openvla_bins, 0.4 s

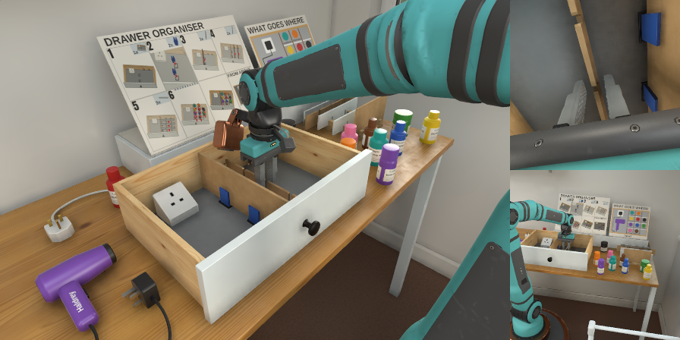R 26 26 783, 4 85 53, -71 40 -58, 25. Base. Camera 500, -4 -85 -53

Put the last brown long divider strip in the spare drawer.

146 60 131 129 154 144 63 128 128 128
